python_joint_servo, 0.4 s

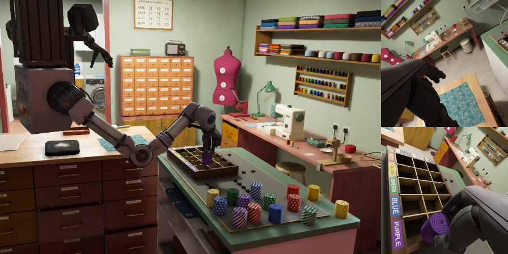R joints 41 20 87 39 -96 -27, 627 -344 1035, 0 0 -100, 83 55 0, 34, tips 15 22 124, 23 73 125, 5 69 125, -12 43 55, -28 40 51. L joints 18 138 119 125 -51 25, 416 415 1378, 0 0 -100, -100 0 0, 96, tips 15 12 123, 26 -105 124, 5 -106 125, -16 -106 122, -40 -102 103. Torso joints 803. Base. Camera -356 -1578 1545, 56 79 -24, 82 -57 3
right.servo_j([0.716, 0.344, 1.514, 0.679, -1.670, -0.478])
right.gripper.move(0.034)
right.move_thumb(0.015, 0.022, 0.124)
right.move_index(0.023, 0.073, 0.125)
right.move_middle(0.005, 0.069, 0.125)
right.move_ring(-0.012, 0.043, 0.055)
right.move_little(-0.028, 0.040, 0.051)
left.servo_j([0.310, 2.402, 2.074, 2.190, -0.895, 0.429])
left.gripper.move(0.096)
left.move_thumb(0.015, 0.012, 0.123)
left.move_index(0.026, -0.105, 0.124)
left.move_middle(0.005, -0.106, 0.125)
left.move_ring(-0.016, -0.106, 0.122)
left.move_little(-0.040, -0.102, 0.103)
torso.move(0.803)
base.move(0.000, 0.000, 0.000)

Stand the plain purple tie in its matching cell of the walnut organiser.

right.servo_j([0.716, 0.345, 1.513, 0.680, -1.670, -0.478])
right.gripper.move(0.020)
right.move_thumb(0.016, 0.035, 0.122)
right.move_index(0.022, 0.064, 0.123)
right.move_middle(0.005, 0.064, 0.124)
right.move_ring(-0.012, 0.042, 0.056)
right.move_little(-0.027, 0.039, 0.051)
left.servo_j([0.309, 2.403, 2.074, 2.190, -0.894, 0.430])
base.move(-0.011, 0.030, -0.001)
